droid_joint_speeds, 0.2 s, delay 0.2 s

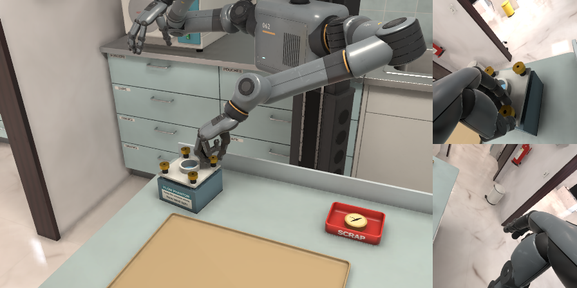R joints 39 71 -5 139 71 -103 58, 477 -225 1188, 1 0 -100, 100 0 1, 96, tips 17 -13 122, 29 106 123, 6 107 125, -18 107 121. L joints 86 84 -101 129 58 -36 50, 542 161 975, -1 0 -100, -86 50 1, 17, tips 17 -32 123, 25 -65 124, 6 -66 124, -13 -42 57. Torso joints 667. Base. Camera 1141 962 1570, -53 -70 -49, -78 62 -3

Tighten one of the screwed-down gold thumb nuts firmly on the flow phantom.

[0.03, 0.00, -0.03, -0.01, -0.01, 0.00, 0.01, 0.00, 0.000, 0.000, 0.000, 0.000, 0.000, 0.000, 0.000, 0.000, 0.000, 0.000, 0.000, 0.000, -0.08, -0.17, 0.39, -0.52, 2.06, -0.28, -2.72, 0.98, 0.000, 0.000, 0.000, 0.000, 0.000, 0.000, 0.000, 0.000, 0.000, 0.000, 0.000, 0.000, 0.000, 0.000, 0.000, 0.00]
